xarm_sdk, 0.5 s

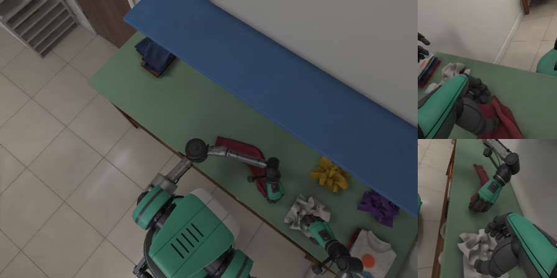R 443 -363 140, -1 -1 -100, 49 87 -1, 56, tips 15 12 124, 21 82 125, 4 82 125, -12 82 122, -28 84 109. L 489 -161 16, 3 3 -100, 54 84 4, 41, tips 15 -17 125, 21 -79 126, 4 -68 125, -13 -67 122, -27 -67 109. Base. Camera 264 18 1219, 21 17 -96, 62 -78 0
right.set_servo_cartesian([442.9, -363.2, 139.9, -179.3, -0.3, 150.7])
right.set_gripper_position(493)
right.move_thumb(15.0, 11.6, 124.2)
right.move_index(21.0, 82.2, 125.2)
right.move_middle(3.7, 82.3, 124.8)
right.move_ring(-12.4, 82.3, 121.7)
right.move_little(-27.5, 84.4, 109.1)
left.set_servo_cartesian([489.3, -161.4, 16.4, 177.6, 0.2, 147.1])
left.set_gripper_position(365)
left.move_thumb(14.8, -17.5, 125.0)
left.move_index(20.7, -78.9, 126.0)
left.move_middle(3.9, -68.4, 125.4)
left.move_ring(-12.7, -67.0, 122.0)
left.move_little(-27.4, -67.4, 108.9)
base.move(0.0, 0.0, 0.0)

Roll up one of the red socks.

right.set_servo_cartesian([443.4, -363.3, 139.7, -179.3, -0.3, 150.7])
right.set_gripper_position(492)
right.move_thumb(15.3, 11.1, 124.1)
right.move_index(20.9, 81.9, 124.7)
right.move_middle(3.7, 82.5, 124.8)
right.move_ring(-12.7, 82.5, 121.4)
right.move_little(-28.1, 84.1, 109.4)
left.set_servo_cartesian([490.4, -160.7, 13.2, 177.1, 0.1, 147.0])
left.set_gripper_position(187)
left.move_thumb(14.8, -29.1, 124.2)
left.move_index(20.6, -70.4, 125.2)
left.move_middle(4.0, -58.7, 125.5)
left.move_ring(-12.7, -55.3, 122.1)
left.move_little(-27.6, -59.4, 108.9)
